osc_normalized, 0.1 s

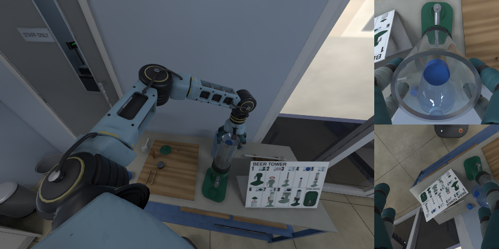R 365 -191 775, 0 0 -100, 0 100 0, 112, tips 19 -66 131, 19 66 131, -19 66 131, -19 -66 131. L 537 158 407, 0 0 -100, -36 93 0, 75, tips 19 45 131, 19 -46 132, -19 -46 131, -19 45 132. Base. Head 41 42. Camera 118 55 868, 55 49 -68, 66 -75 0

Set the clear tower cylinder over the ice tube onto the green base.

[0.000, 0.000, 0.000, 0.000, 0.000, 0.000, -1.00, 0.000, 0.000, 0.000, 0.000, 0.000, 0.000, 0.000, 0.000, 0.000, 0.000, 0.000, 0.000, 0.000, 0.000, -0.015, 0.000, 0.000, 0.000, -0.07, 0.000, 0.000, 0.000, 0.000, 0.000, 0.000, 0.000, 0.000, 0.000, 0.000, 0.006, 0.000, 0.000, 0.000, 0.000, 0.000, 0.000]
